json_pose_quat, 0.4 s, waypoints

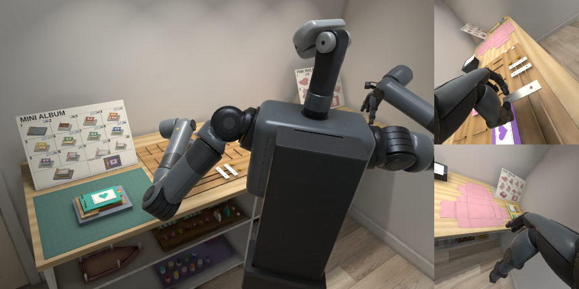R 538 -282 338, 0 0 -100, 100 0 0, 96, tips 17 -13 122, 29 106 123, 6 107 125, -18 107 121. L 336 396 88, 0 1 -100, -84 55 1, 6, tips 17 -30 108, 25 -60 109, 6 -45 64, -13 -42 57. Base. Camera -700 115 847, 84 15 -52, 21 -97 7
{"right": {"position": [0.538, -0.282, 0.338], "rotation": [0.001, -0.707, -0.707, 0.000], "gripper": 0.096, "thumb": [0.017, -0.013, 0.122], "index": [0.029, 0.106, 0.123], "middle": [0.006, 0.107, 0.125], "ring": [-0.018, 0.107, 0.121]}, "left": {"position": [0.336, 0.396, 0.088], "rotation": [0.000, -0.475, 0.880, 0.003], "gripper": 0.006, "thumb": [0.017, -0.030, 0.108], "index": [0.025, -0.060, 0.109], "middle": [0.006, -0.045, 0.064], "ring": [-0.013, -0.042, 0.057]}, "base": [0.000, 0.000, 0.000]}

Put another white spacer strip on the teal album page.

{"left": {"position": [0.243, 0.509, 0.095], "rotation": [0.000, -0.470, 0.882, 0.003], "gripper": 0.000, "thumb": [0.018, -0.036, 0.105], "index": [0.025, -0.055, 0.106]}}
